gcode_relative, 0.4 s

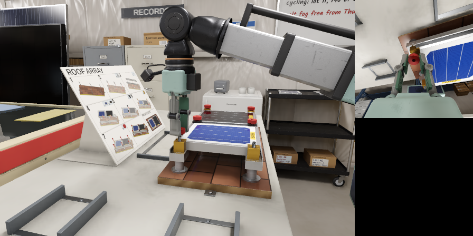R -27 608 1007, 0 0 -100, 100 -9 0, 26. Base. Camera -542 378 1157, 89 41 -22, 42 -91 0

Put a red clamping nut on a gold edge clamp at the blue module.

G91 G1 X0.2 Y-0.3 Z-7.0 A0.0 B0.0 C0.0 S15.6
